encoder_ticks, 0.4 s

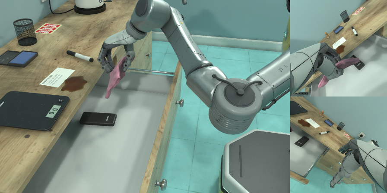R joints 95 54 -60 105 -106 93 -110, 585 -80 396, 0 0 -100, 100 0 0, 104, tips 9 -10 133, 25 112 135, 7 113 135, -11 113 131. L joints 53 61 -35 114 55 -84 49, 685 292 288, 3 0 -100, -100 8 -3, 27, tips 16 -34 132, 24 -76 135, 7 -77 135, -11 -77 131. Torso joints 518. Camera 407 1108 767, 19 -80 -57, -97 -22 -1
3132,2665,1368,3244,839,3103,793,104,9,-10,133,25,112,135,7,113,135,-11,113,131,2647,2744,1644,3348,2668,1089,2605,27,16,-34,132,24,-76,135,7,-77,135,-11,-77,131,518

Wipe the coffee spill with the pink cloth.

3132,2665,1368,3245,839,3103,794,104,9,-10,133,25,112,135,7,113,135,-11,113,131,2760,2645,1594,3166,2632,1077,2593,12,15,-55,124,23,-59,130,6,-68,132,-11,-73,130,518
